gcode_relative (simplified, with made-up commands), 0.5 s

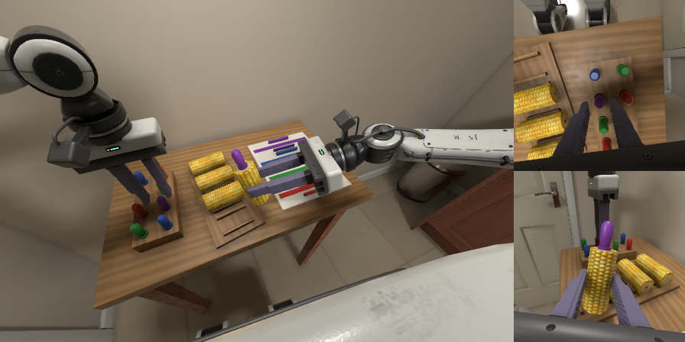R 375 -78 114, 15 93 -34, 96 -21 -16, 42. L 418 134 96, 0 0 -100, -11 99 0, 35. Base. Head -16 49. Camera 145 -21 423, 64 -18 -75, -27 -96 0

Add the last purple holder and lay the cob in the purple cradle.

T1 G91 G1 X0.2 Y0.0 Z-0.1 A-1.8 B52.5 C-21.6 S39.5
T2 G91 G1 X-0.2 Y-0.6 Z-38.9 A0.1 B0.2 C0.0 S0.0
